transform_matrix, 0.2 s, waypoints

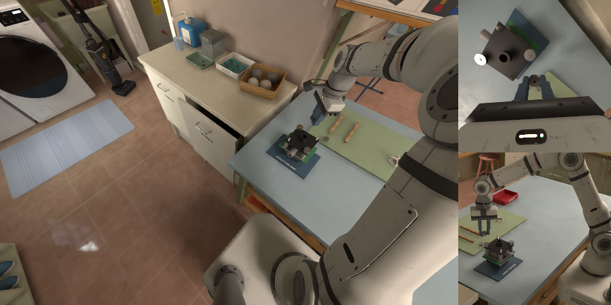R 519 262 159, -1 0 -100, 70 71 -1, 23. Base. Camera -26 197 626, 38 37 -85, 69 -72 0
matrix: -0.712 0.703 -0.008 0.519 0.703 0.712 0.000 0.262 0.006 -0.005 -1.000 0.159; gripper: 0.023
base: 0.000 0.000 0.000

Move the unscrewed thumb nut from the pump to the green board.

matrix: -0.356 0.934 -0.002 0.549 0.934 0.356 -0.004 0.255 -0.003 -0.004 -1.000 0.146; gripper: 0.020
